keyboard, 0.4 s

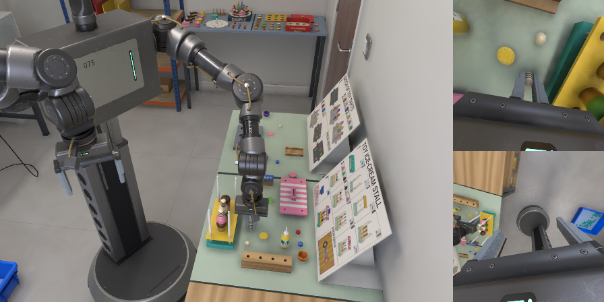R -321 583 622, 0 100 0, -94 0 -34, 110. L 69 1000 840, 0 100 0, -99 0 16, 15. Base. Camera 1019, -1 62 78, 100 2 0

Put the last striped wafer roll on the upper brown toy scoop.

L> a1 r24 w1 x14
